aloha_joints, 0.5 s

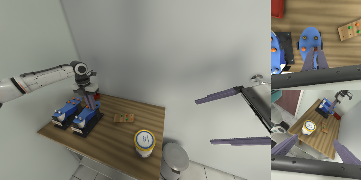R joints 43 53 -15 111 -71 91 -64, 424 -170 271, 8 78 -62, 91 20 36, 128. L joints 89 59 -88 83 89 -92 -152, 509 392 122, 0 0 -100, 6 -100 0, 12. Torso joints 248. Base. Camera 156 21 538, 81 20 -55, 24 -97 0
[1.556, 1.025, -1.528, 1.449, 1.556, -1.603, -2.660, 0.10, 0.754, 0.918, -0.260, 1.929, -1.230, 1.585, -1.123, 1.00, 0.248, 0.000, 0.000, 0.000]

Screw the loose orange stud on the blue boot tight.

[1.555, 1.025, -1.526, 1.449, 1.556, -1.603, -2.672, 0.21, 0.754, 0.918, -0.260, 1.929, -1.230, 1.585, -1.123, 1.00, 0.248, 0.000, 0.000, 0.000]
